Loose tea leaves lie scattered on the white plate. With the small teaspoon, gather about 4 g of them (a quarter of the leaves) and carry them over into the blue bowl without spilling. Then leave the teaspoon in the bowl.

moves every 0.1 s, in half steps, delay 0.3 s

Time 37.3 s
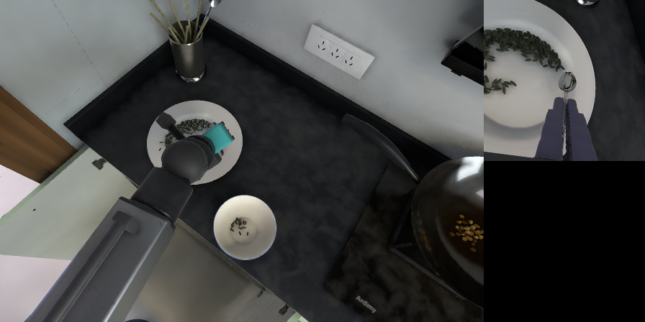C566 R488656336514575565579452537005e468600268

R460508509
R455502506
R454502501
R455502496
R454500491
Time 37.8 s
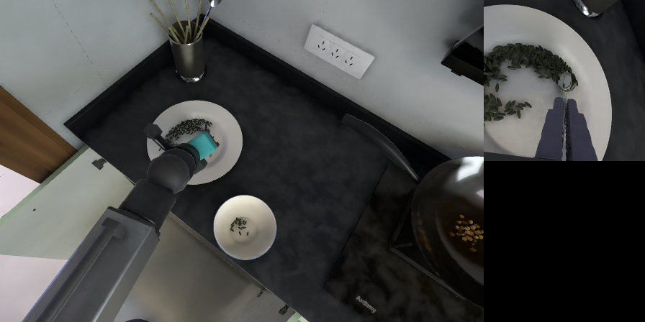C566 R478660339515572567580451535005e459605269

R458500486
R460500482
R461500477
R463500473
R468500474499500506500
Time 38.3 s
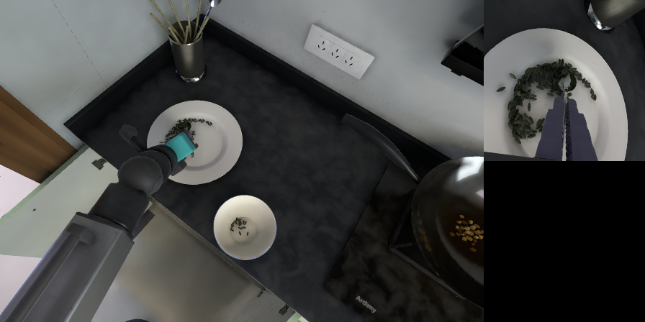C566 R467660336516572567580450535005e449605266

R476498478498502511500
R486498488498506521500
R495500496497508530500
R498502501496510535500
R498502501497510537500
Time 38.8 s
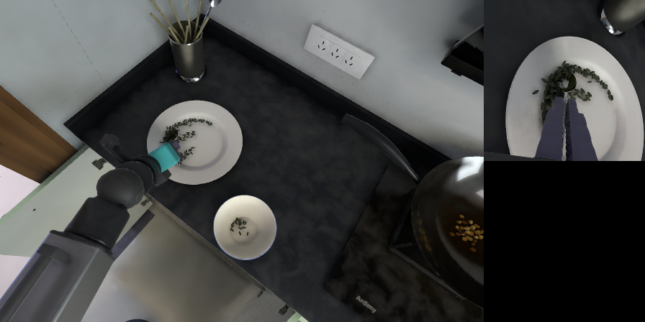C566 R460660330511574567584457533005e445603260

R497500500497510537500
R497500500499510536500
R500502500499510536500
R498504501497508537500
R500504500497508537500
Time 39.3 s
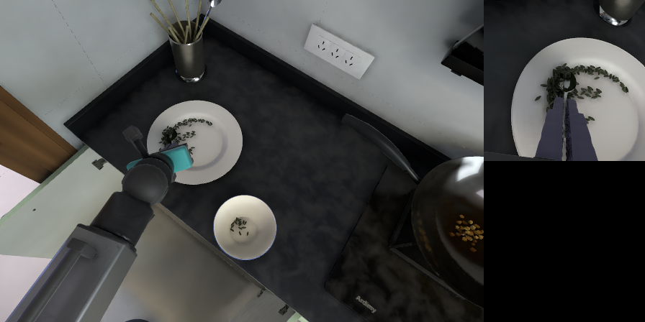C566 R459660331493576564596488526005e456602262

R497502500498508538500
R499502498498508538500
R500500500500506534500
R503492500510504525500
R503480498522502514500
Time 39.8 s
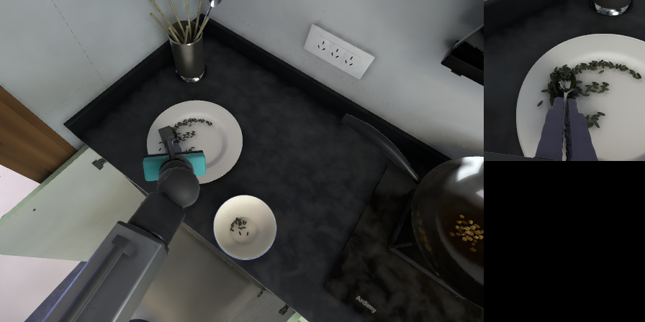C566 R459661330472571564596521518005e468606263

R509474496530500500500
R514472495533500491500
R515472497524500485500
R512476496511500485500
R509484499503500490500
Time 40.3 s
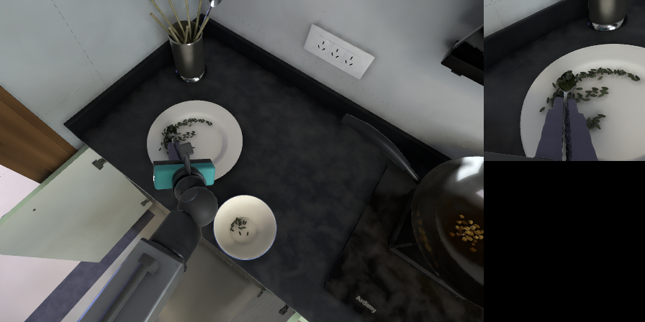C566 R460656330467555577594526522005e472612255

hold
hold
hold
hold
hold
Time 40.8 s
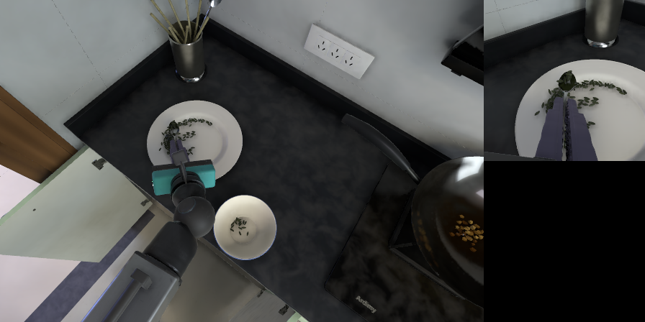C566 R462653329471553579596518523005e471610252

R512500503501496492500
R523500508500492483500
R533502511500486476500
R537502510500484470500
R536504508500482466500
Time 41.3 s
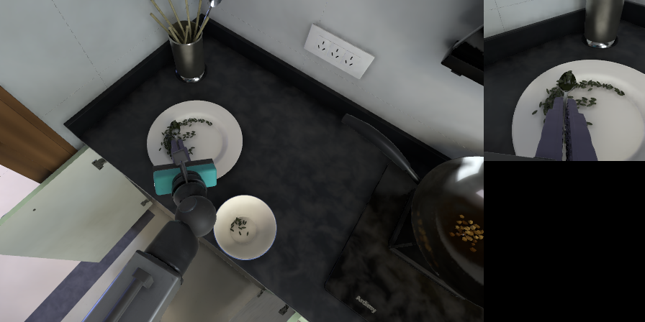C566 R465653330472555579596512526005e473609254

R531506509500482466500
R524510510500482466500
R520510507500484466500
R514510505500484466500
R511512505500482466500
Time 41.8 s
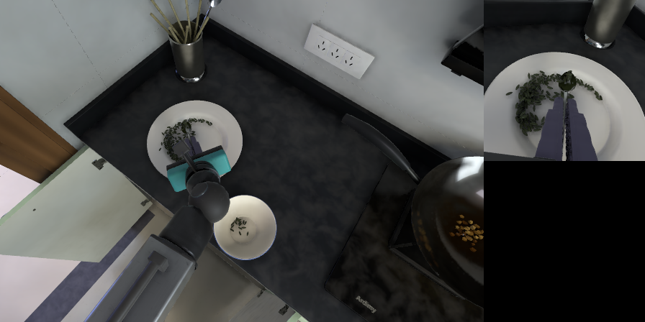C566 R473655333477563574590485541005e477606259

R508514504498482467500
R507514502498482467500
R501516502499484468500
R495518496500486473500
R482514489500492483500
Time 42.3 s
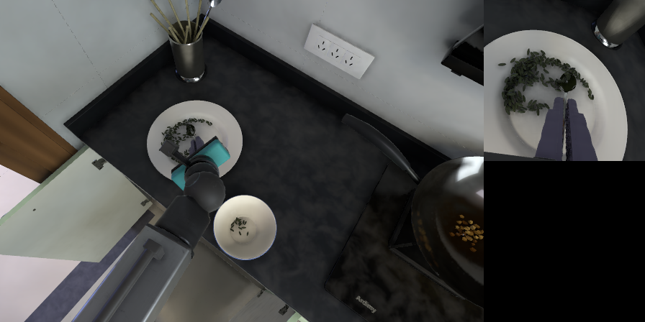C566 R476658334486569571573459555005e475605262

R469506481
R461502477
R460502475
R461500477
R464500477496500505500
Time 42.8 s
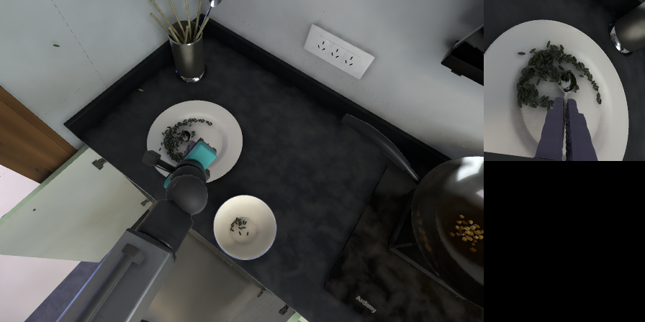C566 R471661331491570570564450559005e468606261

R475500486492504516500
R489500495487508527500
R498500501485508533500
R498500501484508536500
R500502500486510535500
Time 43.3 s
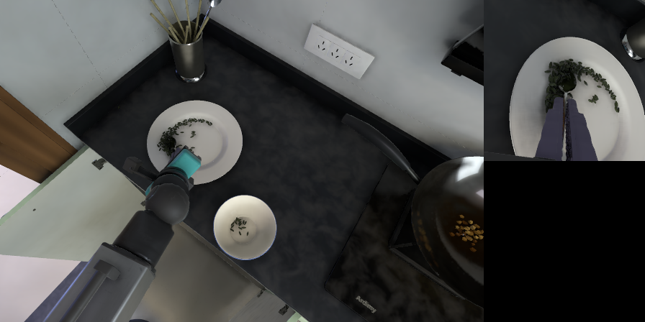C566 R463661326486573567570460559005e463605257

R499502498486510535500
R499502498485508533500
R500502500485508533500
R497502500483508535500
R497504500484508536500
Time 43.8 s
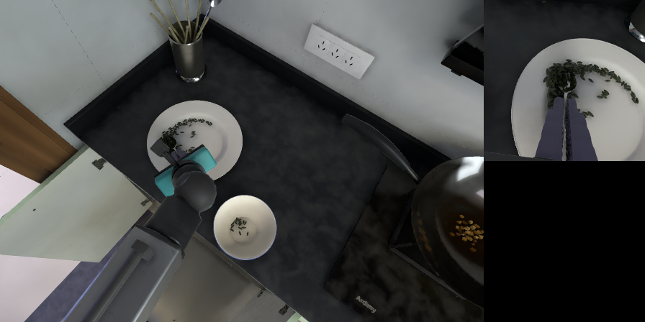C566 R463661326467574559583492556005e474605263

R499504498486506535500
R500502500488506534500
R500492500497504530500
R503480500509502523500
R510472500524500512500
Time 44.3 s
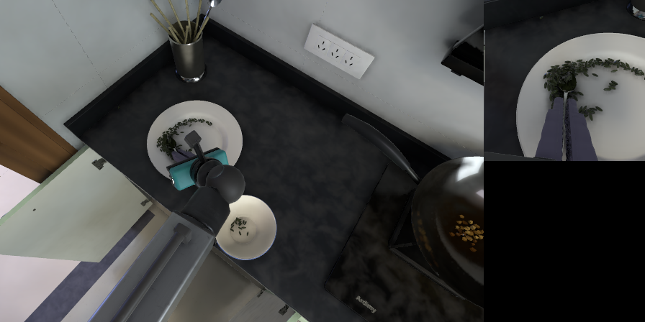C566 R462662326448568552583526549005e486609268

R514468499533498501500
R516470501529500492500
R514474502518500487500
R508484501
hold
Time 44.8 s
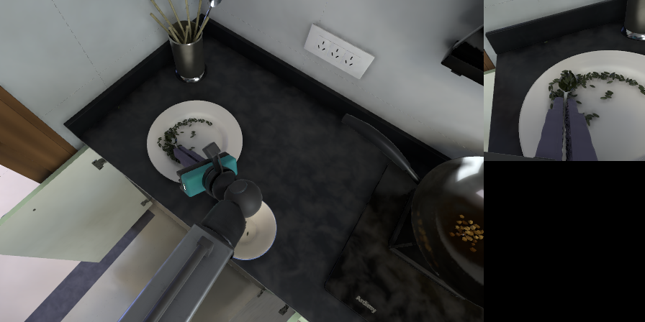C566 R465655326443553563581523554005e491613261

hold
hold
hold
hold
hold
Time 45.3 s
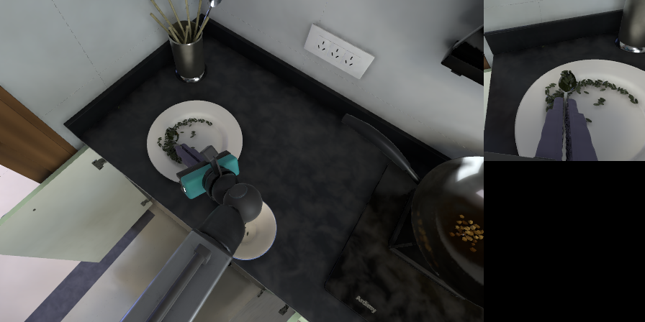C566 R466653326445553565582518554005e491611260

hold
hold
hold
hold
hold
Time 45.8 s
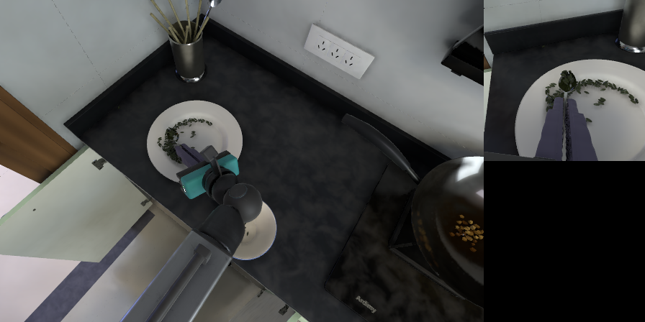C566 R466653326445553565582518554005e491611260

R506490491
R513482481500498500500
R525476462500496500500
R534474445500494500500
R542476432500492500500
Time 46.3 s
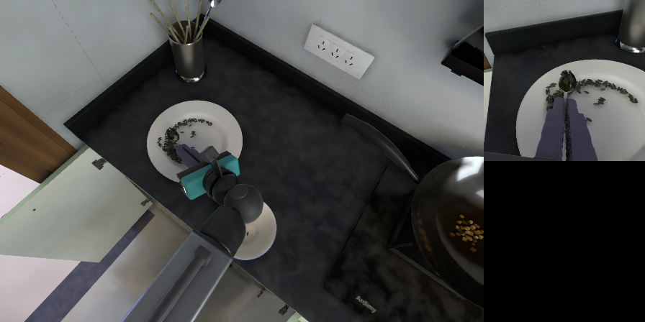C566 R467652324445553564582518555005e492609259

R547480426500492500500
R548486423500492500500
R548490420500492500500
R548492420500492500500
R549494422500492500500
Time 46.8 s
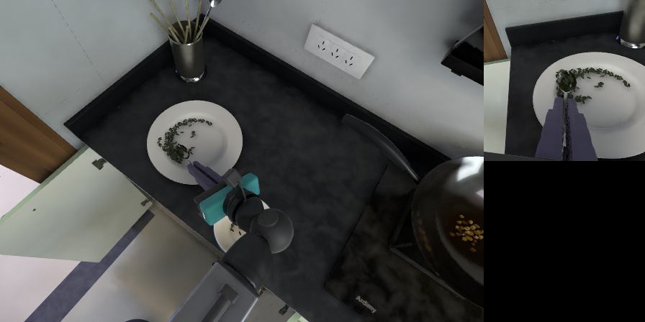C566 R477646309442553562579518559005e501605248

R549496422500492500500
R549498422500492500500
R549498422498492501500
R548498423498492501500
R545500425500494500500
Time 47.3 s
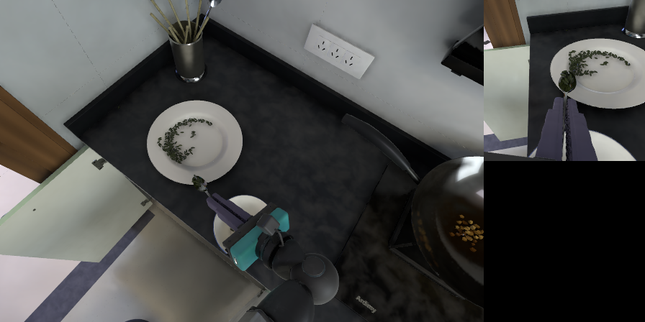C566 R491645286437553558574517565005e516603229

R543502429499494498500
R537502436499494498500
R534502445
R527502456500496500500
R519502469
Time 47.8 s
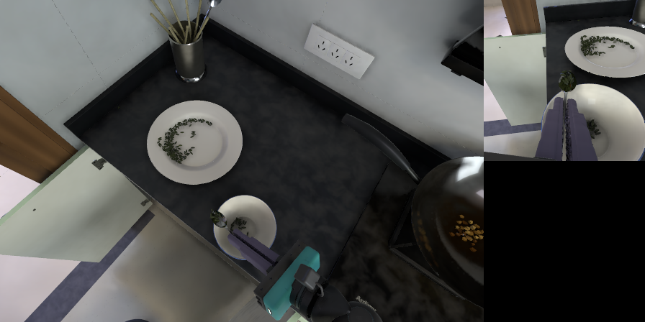C566 R502645266434553554570518569005e528603215

R509502486
R502500496
R500500500
hold
hold
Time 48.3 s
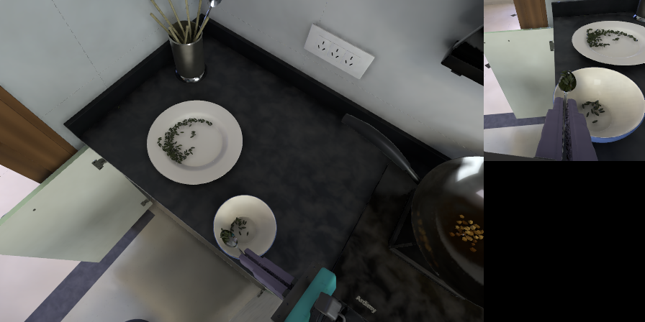C566 R507645259433553552569517570005e532603210

R505500504500500493500
R510500507501500484500
R514500512503500473500
R518500514502498466500
R518500514503498463500
R521500515504498465500
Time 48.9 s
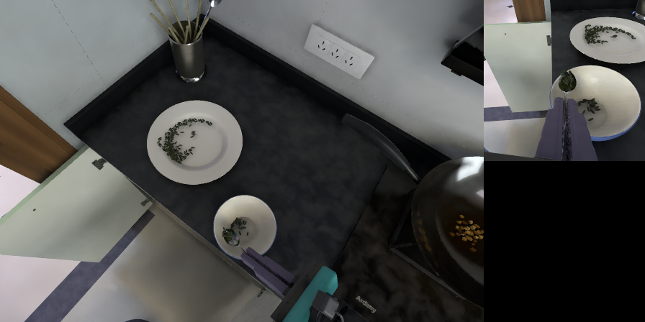C566 R509645261439559553571510570005e530600211

R521500515504496465500
R519502516501494464500
R519502516501494464500
R518500514502492466500
R511500512502490466500
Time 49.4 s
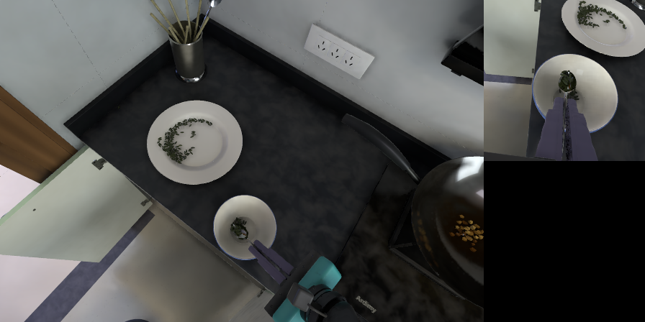C566 R514645265459575553567485573005e522591214

R506502508501490464500
R499502506501490464500
R498500504502488466500
R497502502501488467500
R495502504501486467500
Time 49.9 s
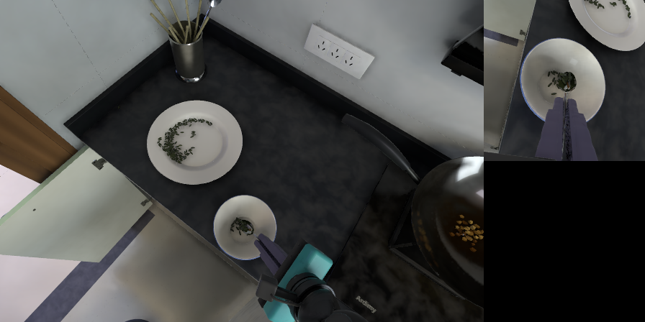C566 R516646267478583551554466577005e514586216

R495502504499484468500
R496502505499484468500
R498504504499484468500
R495504504499482468500
R495504504498482470500
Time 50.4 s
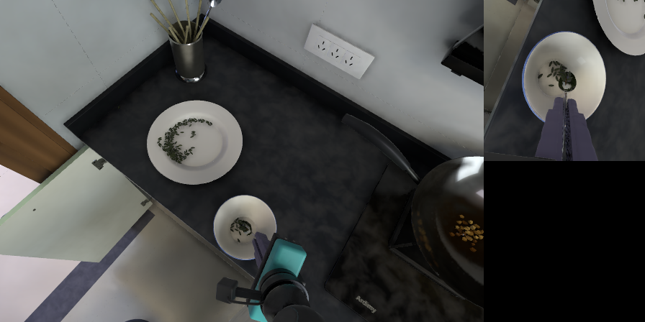C566 R515646269499586550529452583005e498584216

R495502504497482472500
R496502505498488484500
R498494504
R496462518501498509500
R487432537504498519500
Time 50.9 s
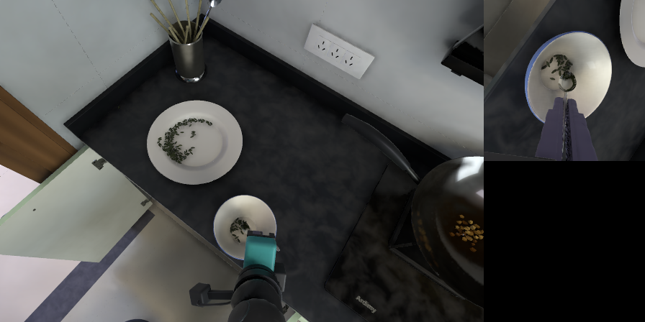C566 R514647270512586550504449586005e488585217

R474436563503496525500
R464460586503496525500
R457486598504498522500
R456502599505498521500
R455512597504498519500
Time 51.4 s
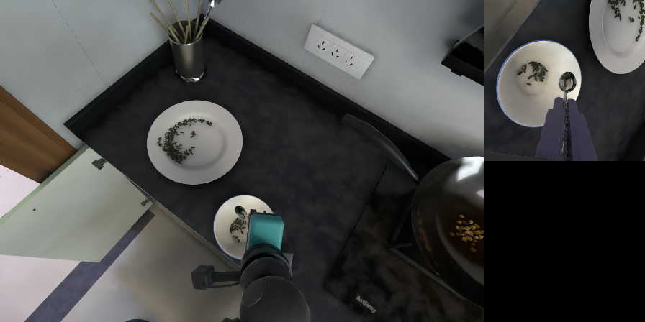C566 R509635282498586551510449585005e494575227

R458522595504496519500
R460532594504496519500
R460538591505498521500
R461548585504498522500
R463556579505496524500
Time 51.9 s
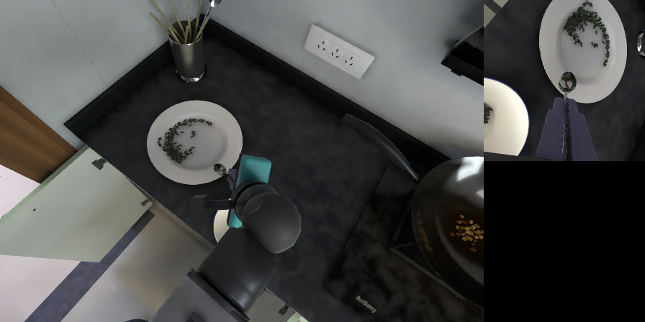C566 R498639308482582554517449584005e496581250

R470566564504496526500
R474568546504498526500
R476558522503498518500
R474542504
R467522492501500502500
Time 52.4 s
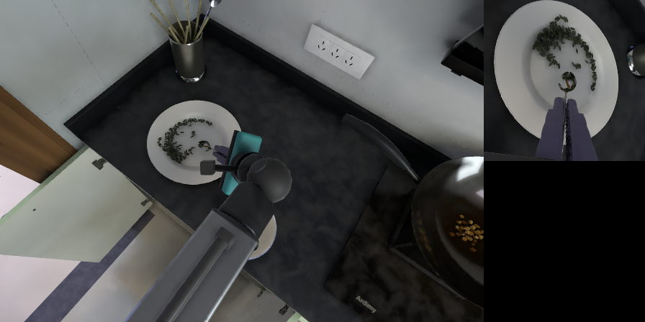C566 R489655326463574556526451583005e501599267

R459506488
R458500486
R458500486
R458502486
R459500488498500501500
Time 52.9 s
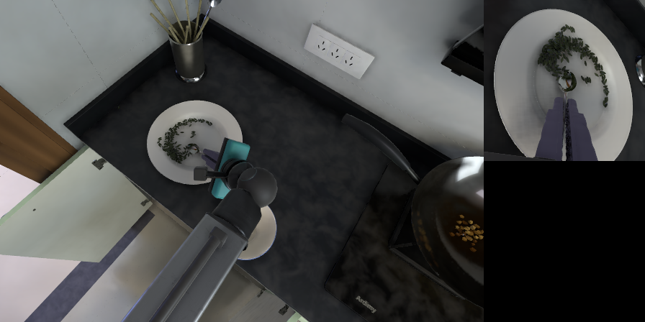C566 R480660325460572556527451583005e494605265

R466500490492502506500
R478500494485504511500
R489500495479508515500
R496498498475510520500
R499500498472510523500
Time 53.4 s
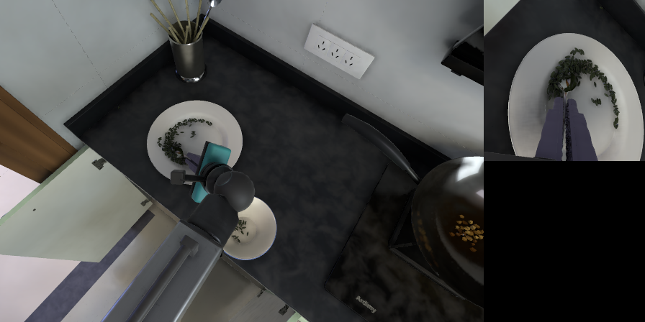C566 R471660322458574553531456585005e487604264

R499500498472510523500
R499502498471510521500
R499502498471508521500
R500502500472508523500
R500502500472508523500
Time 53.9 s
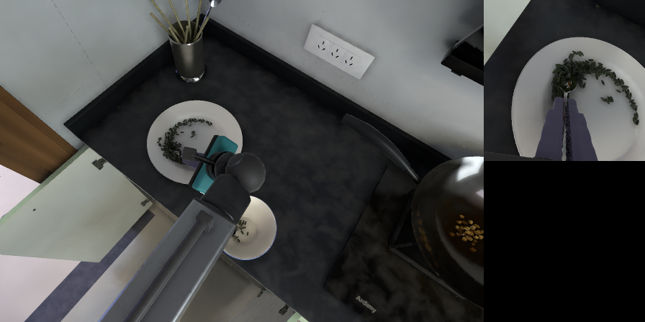C566 R470661322448576539545485588005e493603273

R499502498472508523500
R499502498472508523500
R499504498471508521500
R500502500474506522500
R501490502490504524500
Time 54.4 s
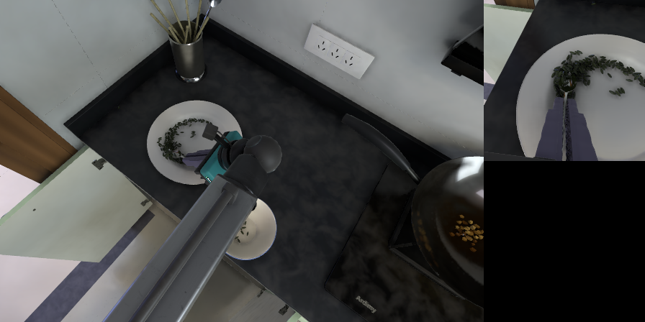C566 R470661321435572524551517584005e502606284

R506478501509502526500
R508472504524500522500
R512472506529498516500
R511474509526500506500
R510476507520500497500
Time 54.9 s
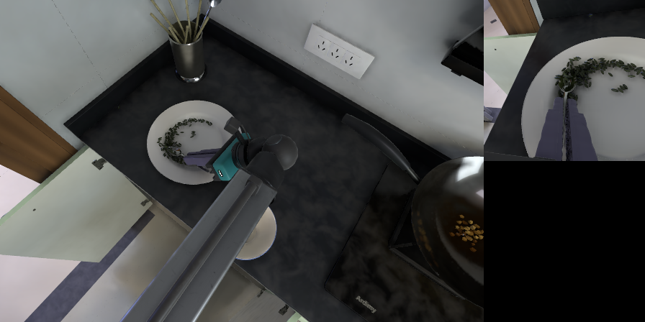C566 R471658322422558524548530582005e511612285

R506484505512500496500
hold
hold
hold
hold
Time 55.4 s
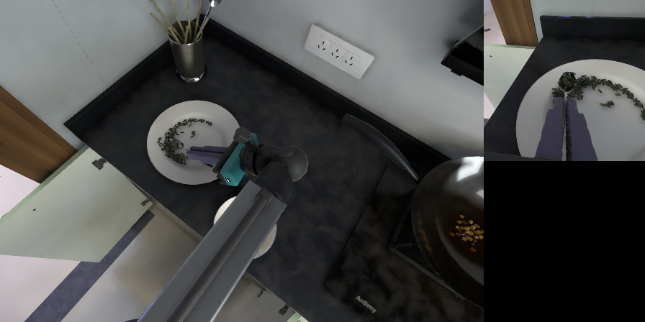C566 R473653323421553532547518586005e514611281

hold
R508500507504502492500
R516498515508504484500
R524496522512504476500
R526500526516504471500
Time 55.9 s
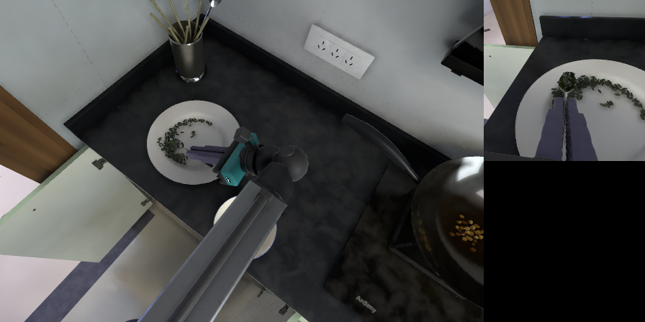C566 R473653324422554533548516586005e513611281

R524502522518506467500
R517506517518506467500
R512508513518506467500
R507512510516506468500
R502512506516508468500
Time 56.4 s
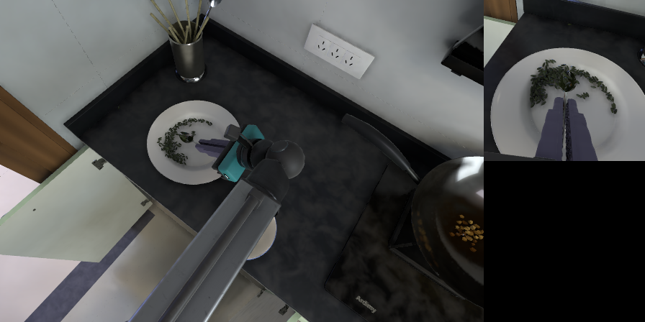C566 R479654329440566544552491585005e507603278

R500514503518508467500
R497514500518506467500
R493516498516506468500
R487518492512504476500
R480518490510504483500
